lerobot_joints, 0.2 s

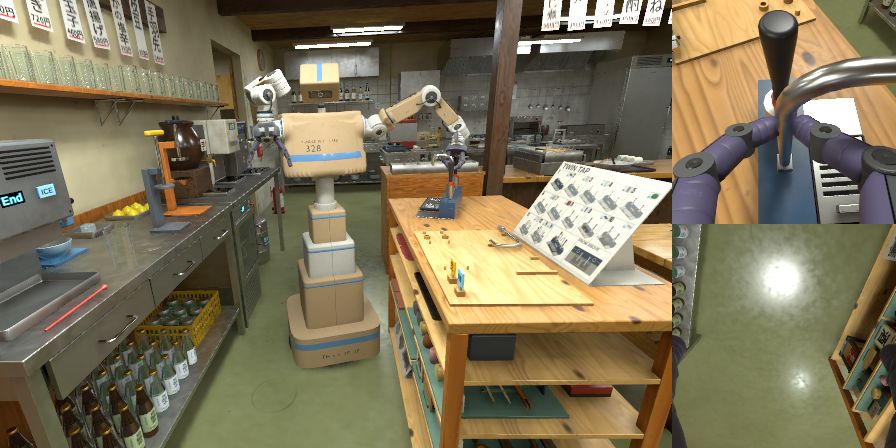R joints 129 6 -143 50 -84 58 28, 489 -283 1140, 0 0 -100, 0 100 0, 126, tips 0 -74 146, 0 74 147. L joints 146 49 119 89 75 29 -156, 360 529 1057, 61 -49 -62, -62 -79 2, 6, tips 0 13 145, 0 -10 146. Torso joints 528. Base. Camera 1763 -307 1296, -93 19 -30, 21 98 -4
{"right_j1.pos": 128.7, "right_j2.pos": 6.4, "right_j3.pos": -142.9, "right_j4.pos": 49.9, "right_j5.pos": -83.7, "right_j6.pos": 57.7, "right_j7.pos": 28.1, "right_grip.pos": 100, "right_thumb_x.pos": 0.0, "right_thumb_y.pos": -74.4, "right_thumb_z.pos": 146.1, "right_index_x.pos": 0.0, "right_index_y.pos": 73.7, "right_index_z.pos": 146.7, "left_j1.pos": 146.3, "left_j2.pos": 48.7, "left_j3.pos": 118.6, "left_j4.pos": 88.7, "left_j5.pos": 75.3, "left_j6.pos": 29.0, "left_j7.pos": -156.2, "left_grip.pos": 5, "left_thumb_x.pos": 0.0, "left_thumb_y.pos": 13.0, "left_thumb_z.pos": 145.3, "left_index_x.pos": 0.0, "left_index_y.pos": -9.7, "left_index_z.pos": 146.4, "t1.pos": 527.5, "forward.pos": 0.0, "left.pos": 0.0, "turn_left.pos": 0.0}

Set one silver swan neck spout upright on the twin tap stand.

{"right_j1.pos": 128.7, "right_j2.pos": 6.3, "right_j3.pos": -142.8, "right_j4.pos": 49.9, "right_j5.pos": -83.7, "right_j6.pos": 57.7, "right_j7.pos": 28.1, "right_grip.pos": 100, "right_thumb_x.pos": 0.0, "right_thumb_y.pos": -74.4, "right_thumb_z.pos": 146.1, "right_index_x.pos": 0.0, "right_index_y.pos": 73.6, "right_index_z.pos": 146.8, "left_j1.pos": 144.6, "left_j2.pos": 49.7, "left_j3.pos": 119.9, "left_j4.pos": 88.3, "left_j5.pos": 74.8, "left_j6.pos": 28.3, "left_j7.pos": -157.2, "left_grip.pos": 0, "left_thumb_x.pos": 0.0, "left_thumb_y.pos": -3.5, "left_thumb_z.pos": 137.4, "left_index_x.pos": 0.0, "left_index_y.pos": 9.6, "left_index_z.pos": 137.2, "t1.pos": 527.5, "forward.pos": -0.2, "left.pos": 0.0, "turn_left.pos": 0.0}
